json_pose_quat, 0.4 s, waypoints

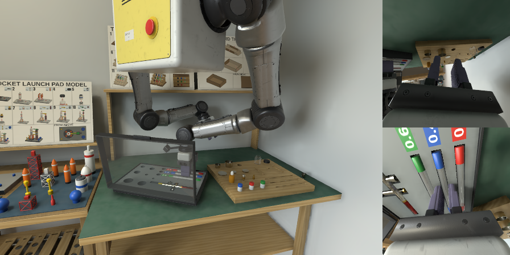R 176 94 43, 0 0 -100, 86 51 -1, 13. L 450 174 141, 0 -57 -82, 86 -42 29, 26. Base. Camera -369 -477 422, 69 69 -22, 71 -70 2
{"right": {"position": [0.176, 0.094, 0.043], "rotation": [0.001, -0.496, -0.868, 0.002], "gripper": 0.013}, "left": {"position": [0.450, 0.174, 0.141], "rotation": [0.260, 0.828, 0.473, -0.150], "gripper": 0.026}, "base": [0.000, 0.000, 0.000]}

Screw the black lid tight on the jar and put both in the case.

{"right": {"position": [0.176, 0.092, 0.053], "gripper": 0.025}, "left": {"position": [0.443, 0.178, 0.144], "rotation": [0.267, 0.824, 0.479, -0.145]}}
